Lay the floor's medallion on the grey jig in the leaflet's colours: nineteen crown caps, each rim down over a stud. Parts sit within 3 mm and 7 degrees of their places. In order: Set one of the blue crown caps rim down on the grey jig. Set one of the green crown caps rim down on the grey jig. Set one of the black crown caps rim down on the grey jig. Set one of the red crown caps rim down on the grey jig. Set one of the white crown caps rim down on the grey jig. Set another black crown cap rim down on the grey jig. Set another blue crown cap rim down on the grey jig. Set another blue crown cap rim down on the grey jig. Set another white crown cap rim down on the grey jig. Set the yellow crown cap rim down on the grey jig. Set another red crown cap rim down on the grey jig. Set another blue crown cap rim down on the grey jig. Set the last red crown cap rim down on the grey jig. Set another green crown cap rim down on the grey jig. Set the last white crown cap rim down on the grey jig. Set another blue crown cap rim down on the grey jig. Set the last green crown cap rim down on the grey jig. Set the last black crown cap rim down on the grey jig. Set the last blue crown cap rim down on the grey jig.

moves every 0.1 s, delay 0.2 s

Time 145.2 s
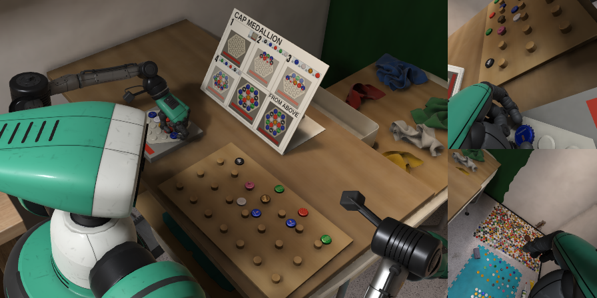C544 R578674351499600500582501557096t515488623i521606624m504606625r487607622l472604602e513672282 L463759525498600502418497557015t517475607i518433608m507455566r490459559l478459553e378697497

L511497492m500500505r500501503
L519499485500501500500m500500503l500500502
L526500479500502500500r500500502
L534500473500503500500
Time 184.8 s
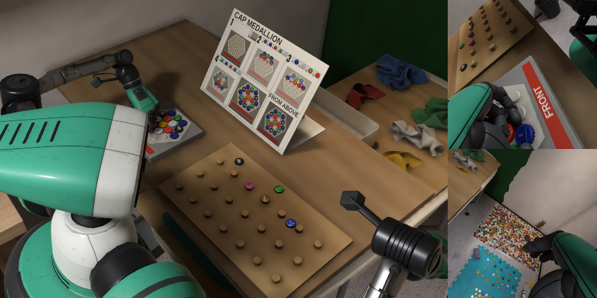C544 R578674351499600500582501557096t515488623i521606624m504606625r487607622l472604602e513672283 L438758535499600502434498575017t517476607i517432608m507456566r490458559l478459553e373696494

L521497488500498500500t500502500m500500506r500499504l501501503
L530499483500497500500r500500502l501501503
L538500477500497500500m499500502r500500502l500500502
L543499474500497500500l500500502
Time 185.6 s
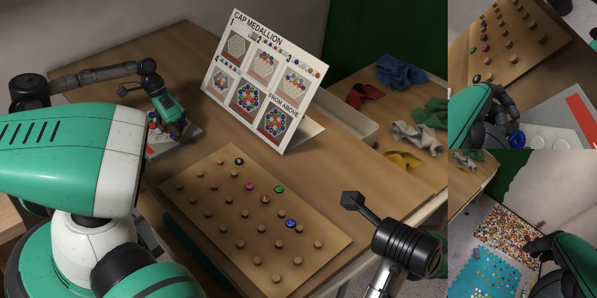C544 R578674350499600500582501557096t515488623i521606624m504606625r487607622l472604602e513672283 L462757522498600502429497571023t517480607i516427608m506457574r490458564l479461559e378697497

L546498473500496499500
L545500473500497500500r500501501
L545499473500497500500
L545500473500497499500
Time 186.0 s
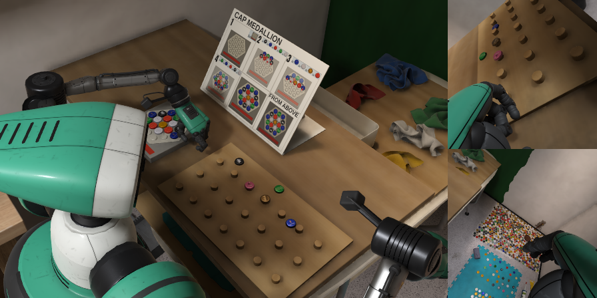C544 R578674350499600500582501557096t515488623i521606624m504606625r487607622l472604602e513672283 L478757512498600502426497567023t517480607i516427608m506457574r490459565l478461559e387699501

L545500473500496499500e532503506
L545500473500496499500e535501505
L546499473500496499500e539500504
L546499473500497500500
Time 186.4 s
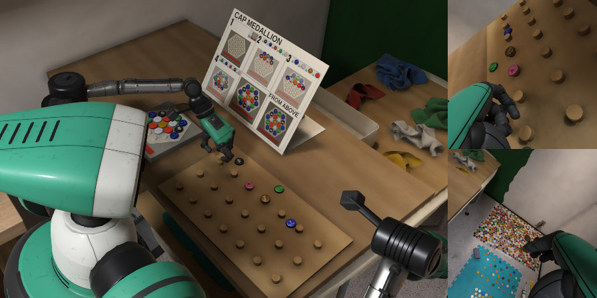C544 R578674351499600500582501557096t515488623i521606624m504606625r487607622l472604602e513672283 L499757500497600501422497563023t517480607i516427608m506457574r490460566l478461559e400701504

L545499474501497500500
L545499474501496499500
L545500473500496499500
L544499473500497499500
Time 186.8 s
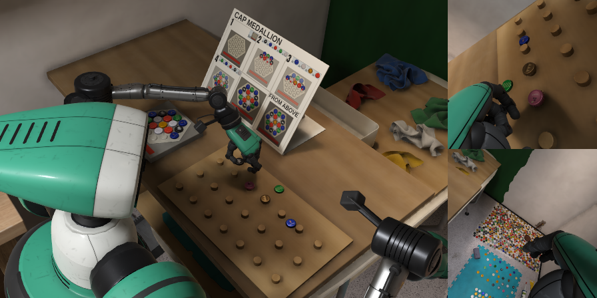C544 R578674351499600500582501557096t515488623i521606624m504606625r487607622l472604602e513672283 L518757489497600502420497559023t517480607i516427608m506457574r490460566l478461559e416701504

L541499476500497499500e539498490
L535500480500497499500
L526505485
L517511490501499500500
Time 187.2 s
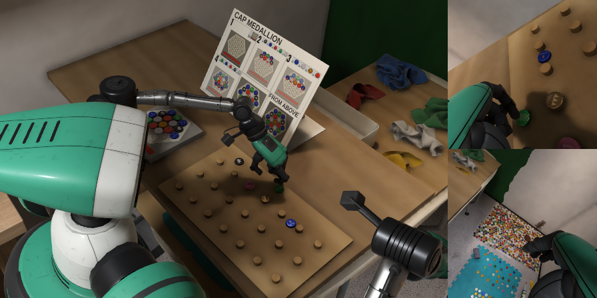C544 R578674350499600500582501557096t515488623i521606624m504606625r487607622l472604602e513672283 L535757479497600501417497556023t517480607i516427608m506457574r490460566l478461559e433702501

L508508496501499500500
L503503499
hold
hold
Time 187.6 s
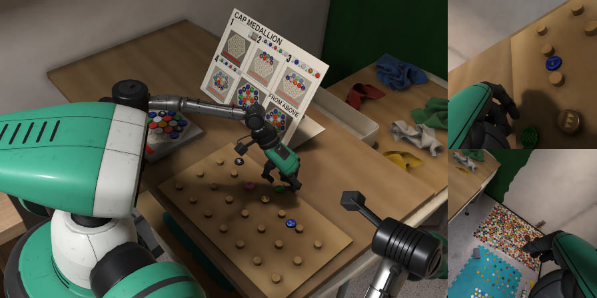C544 R578674351499600500582501557096t515488623i521606624m504606625r487607622l472604602e513672283 L541760475497600502416497554023t517480607i516427608m506457574r490460566l478461559e441703498

hold
L499500500500504499500
L499501500500509499500
L500501501500511500500
